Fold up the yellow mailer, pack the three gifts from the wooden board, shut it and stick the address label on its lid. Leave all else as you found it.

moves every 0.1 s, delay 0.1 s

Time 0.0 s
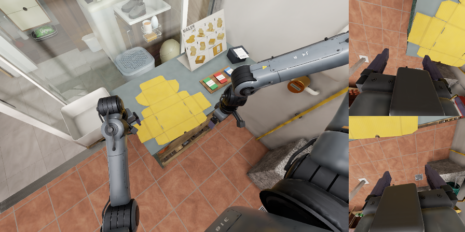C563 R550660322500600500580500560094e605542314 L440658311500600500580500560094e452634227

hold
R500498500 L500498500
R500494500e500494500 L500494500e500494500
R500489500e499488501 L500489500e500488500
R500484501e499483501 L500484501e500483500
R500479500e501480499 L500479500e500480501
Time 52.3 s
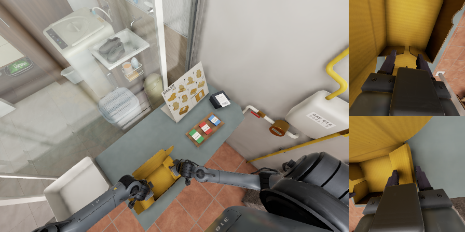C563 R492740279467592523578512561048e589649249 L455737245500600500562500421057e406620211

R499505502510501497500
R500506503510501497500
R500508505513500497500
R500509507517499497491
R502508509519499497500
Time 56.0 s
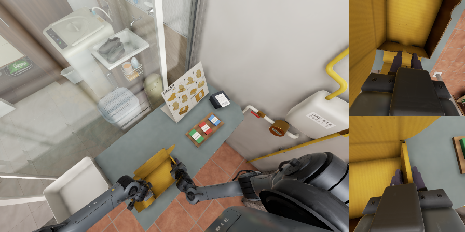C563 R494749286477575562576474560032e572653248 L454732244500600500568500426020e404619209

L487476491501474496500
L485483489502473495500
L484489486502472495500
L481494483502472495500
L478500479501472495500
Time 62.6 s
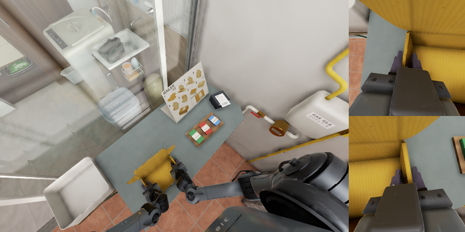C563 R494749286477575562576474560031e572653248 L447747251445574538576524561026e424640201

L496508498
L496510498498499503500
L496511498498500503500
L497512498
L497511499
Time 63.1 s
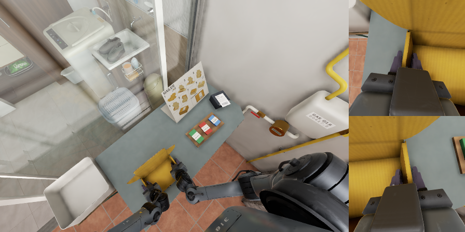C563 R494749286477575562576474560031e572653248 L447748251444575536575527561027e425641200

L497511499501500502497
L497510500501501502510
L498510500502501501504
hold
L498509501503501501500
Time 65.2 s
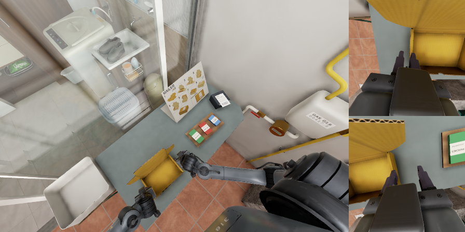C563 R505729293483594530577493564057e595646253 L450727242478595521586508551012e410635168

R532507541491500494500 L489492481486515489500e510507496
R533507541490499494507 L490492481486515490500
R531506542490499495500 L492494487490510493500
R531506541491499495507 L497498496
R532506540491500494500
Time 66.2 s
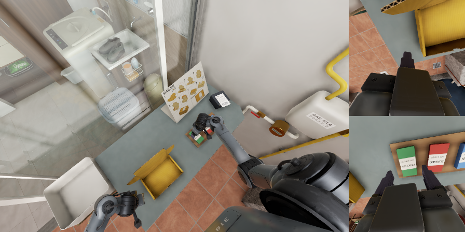C563 R535735332500600500574500567078e574652260 L445722233500600500597500525000e413638166

hold
hold
R500500500
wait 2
R499500501
hold
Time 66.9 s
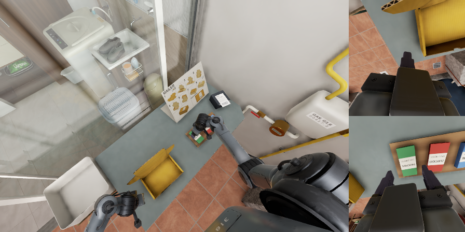C563 R535735332500600500574500567078e574652260 L445722232500600500597500525000e413638166

R500500500
hold
hold
R501513501
R503526501
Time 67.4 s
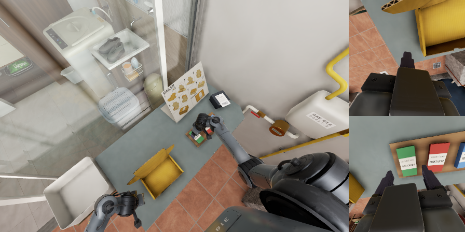C563 R535735332500600500574500567078e574652260 L445722232500600500597500525000e413638166

R504530501
R503529501
R502523501 L500500500
R501517500
R500509501
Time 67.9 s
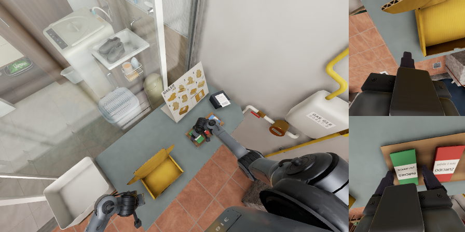C563 R537751333500600500574500567078e575650267 L445722232500600500597500525000e413638166

hold
hold
R500500500500500500460
R500500499500500500460
R500500500500500500460
R500500500
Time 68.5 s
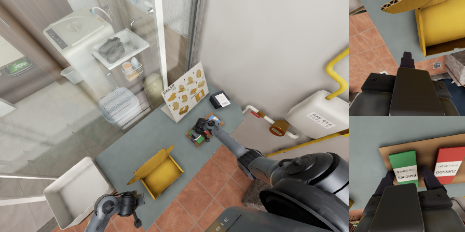C563 R537752333500600500574500567074e575650268 L445722232500600500597500525000e413638166

R500500500500500500460
R500500500500500500490
R500500500500500500490
R500500500500500500490
R500500500500500500490
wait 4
R497479496500497500500
R494461491500493500500
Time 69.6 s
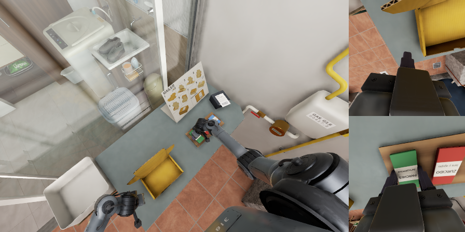C563 R537752333500600500574500567056e575650268 L445722232500600500597500525000e413638166

R492467484499489500500
R488481479499484500500
R486488476500482500500
R487491476500482500500
R487492476499482500500
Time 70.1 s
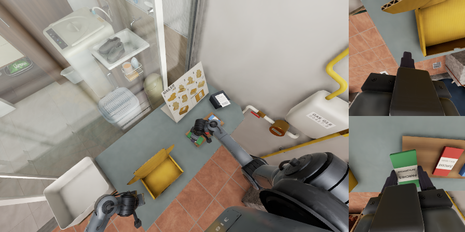C563 R531738324500600500556500583056e578651258 L445722232500600500597500525000e413638166

R487493476499482500500
R486494476500482500500
R486495476500482500500
R484495475500482500500
R482495475500482500500
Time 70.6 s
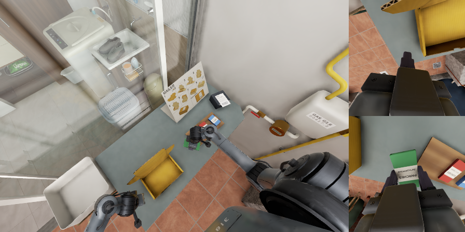C563 R523734310500600500524500597056e582651255 L445722232500600500597500525000e413638166

R480495473499482500500
R478496472499482500500
R476497472500483500500
R475496472500482500500
R472497470500482500500
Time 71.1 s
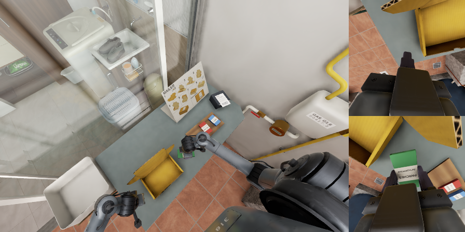C563 R512731295500600500489500599056e582651255 L445722232500600500597500525000e413638166

R468498468500482500500
R466499467500482500500
R463500466499483501500
R462503466499483501500
R463507466500483500500
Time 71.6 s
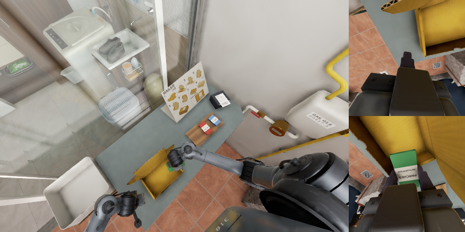C563 R494730277500600500456500590056e573652259 L445722232500600500597500525000e413638166

R466516468500485500500
R471527473499488500500
R481538483499493500500
R491544492500498501500
R498534498
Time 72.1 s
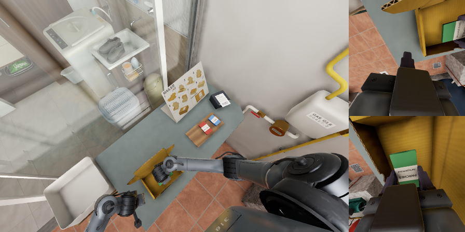C563 R477740262501600500435501576056e555651266 L445722232500600500597500525000e413638166

R500519501
R501509501
R501503500
hold
hold
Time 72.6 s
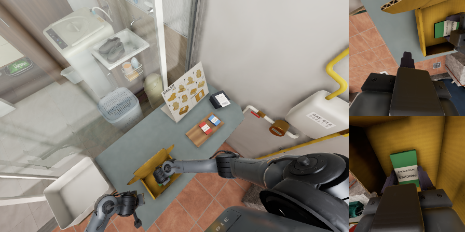C563 R476753262500600500435500576056e550651268 L445722232500600500597500525000e413638166

R500500500500500500512
hold
hold
hold
hold
hold
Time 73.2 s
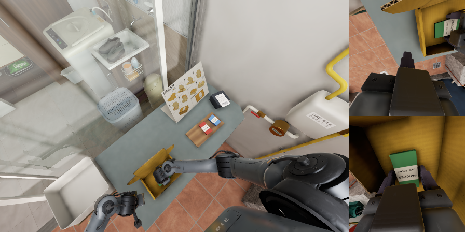C563 R476753262500600500435500576068e550651268 L445722232500600500597500525000e413638166

R500496500
R500477499
R502458500500501500500
R510455508500505500500
R519461517500509499504
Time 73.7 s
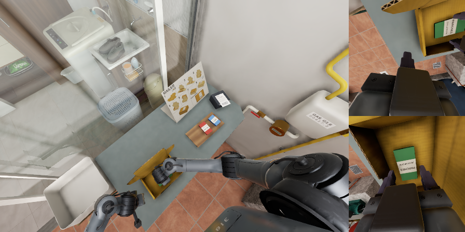C563 R476743261500600500435500576068e556651267 L445722232500600500597500525000e413638166

R528473526500514499500
R534485530500517500507
R537493532500518499500
R536497532500519499506
R535500532500519500500
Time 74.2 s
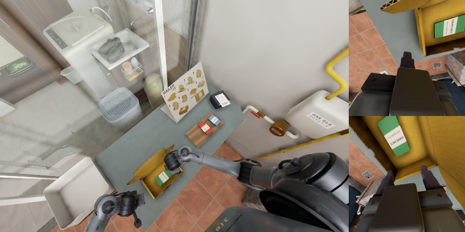C563 R493730277500600500461500592076e572652258 L445722232500600500597500525000e413638166

R535501532500518500500
R533501532500518499500
R531501533501518500500
R530502533501518500500
R531502534500519499503
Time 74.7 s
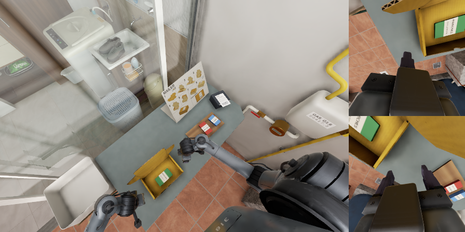C563 R512730295500600500496500600076e581651253 L445722232500600500597500525000e413638166

R529502534500518500500
R528502535500518500500
R529503535500518499500
R527503535501518500500
R527503535501518500500
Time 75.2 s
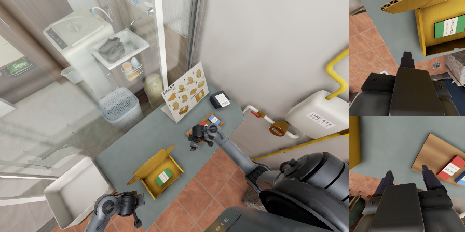C563 R529732314500600499531501595079e580652252 L445722232500600500597500525000e413638166

R528503536500518499500
R527503536500518500500
R527503535500518500500
R527503535500518500500
R526503536501518500500
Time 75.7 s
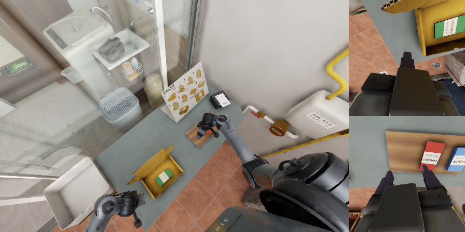C563 R543733332500600499559501580079e578651260 L445722232500600500597500525000e413638166

R527503536501518499500
R525503533500517499500
R515501521500511500500
hold
hold
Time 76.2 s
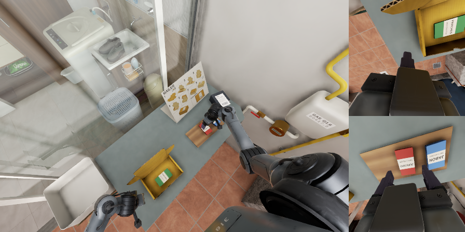C563 R556735349500600499581501558079e577649272 L445722233500600500597500525000e413638166

hold
hold
hold
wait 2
R500513500
R500526499
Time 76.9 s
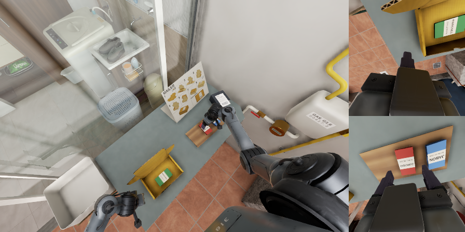C563 R556735349500600500581500559079e577649272 L445722232500600500597500525000e413638166

R500530499
R500529500
R500523501
R500516500
R500509499
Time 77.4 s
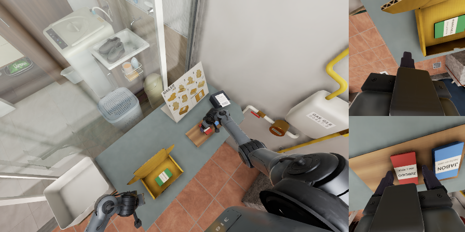C563 R556750349500600499581500559079e576647278 L445722232500600500597500525000e413638166

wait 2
R500500500500500500460
R500500500500500500460
R500500500500500500460
hold
R500500500
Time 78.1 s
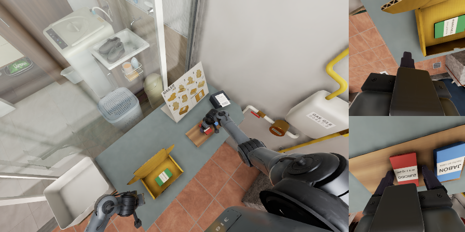C563 R556752348500600500581500559072e575646279 L445722232500600500597500525000e413638166

R500500500500500500460
R500500500500500500490
R500500500500500500490
R500500500500500500490
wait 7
R499500500
hold
hold
hold
R495480494500497500500
R490462487500493500500
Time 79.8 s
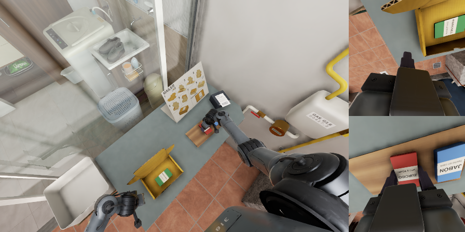C563 R555751348500600499581501559057e575646279 L445722232500600500597500525000e413638166

R485468477500488500500
R479481470500483500500
R474488466500481500500
R474491466499481500500
R474492466499481500500
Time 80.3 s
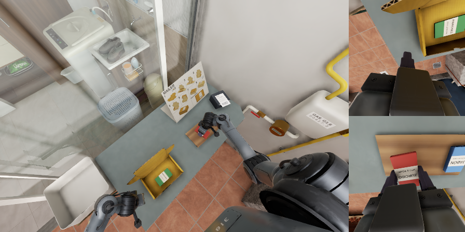C563 R546738335500600501564500577057e580650264 L445722232500600500597500525000e413638166

R474493466500481500500
R474495466500481500500
R474495466499482500500
R474495467499482500500
R473495466500481500500
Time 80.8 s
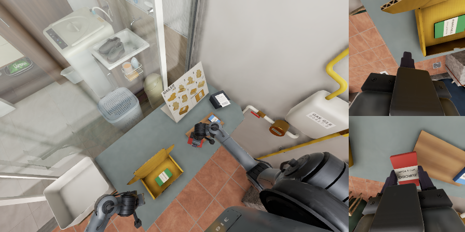C563 R529734315500600500529500596057e582651255 L445722232500600500597500525000e413638166

R472495466500481500500
R471496466499482500500
R470496467499482500500
R469496467500481501500
R468497466500481501500
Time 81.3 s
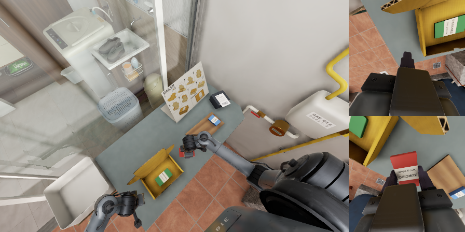C563 R513731296500600500493500600057e582651253 L445722232500600500597500525000e413638166

R467498466500482500500
R465498467500482500500
R464499466499481500500
R463501466499481500500
R462504466500482500500
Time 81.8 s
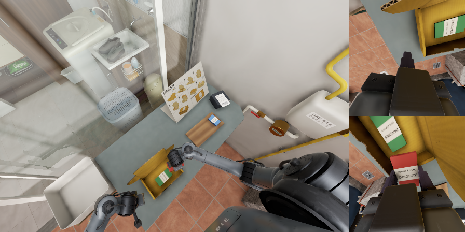C563 R494730277500600500457500590057e575652257 L445722232500600500597500525000e413638166

R464512467500483500500
R467521469499485501500
R476533478499490501500
R487542488
R496534496500499501500
